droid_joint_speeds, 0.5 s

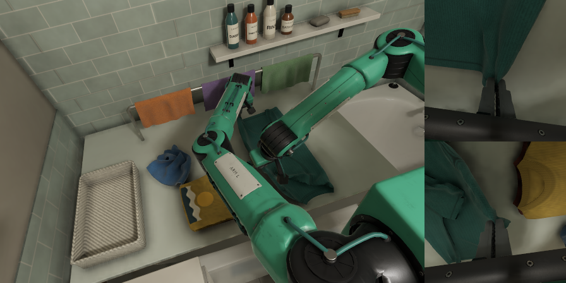R joints 95 -5 -105 100 -108 78 -75, 472 164 148, 34 3 -94, -8 100 0, 2. L joints 74 13 -79 48 64 -74 37, 820 128 65, 25 1 -97, 0 100 1, 4. Torso joints 696. Base. Camera 32 381 820, 66 -10 -74, -28 -95 -13

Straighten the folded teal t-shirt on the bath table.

[0.00, 0.23, 0.05, 0.17, 0.16, 0.13, 0.40, 0.98, 0.03, -0.13, -0.05, -0.09, -0.08, -0.06, 0.09, 0.97, 0.000, 0.000, 0.000, 0.000]
